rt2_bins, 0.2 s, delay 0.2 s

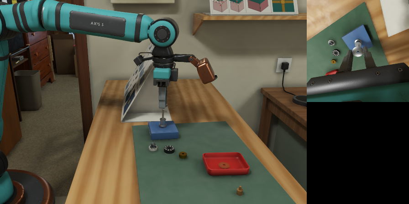R 784 5 122, 0 0 -100, -1 100 0, 28. Base. Camera 901 -863 450, -16 92 -35, 99 17 0

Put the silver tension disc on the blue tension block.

0 128 128 124 128 128 128 209 128 128 128
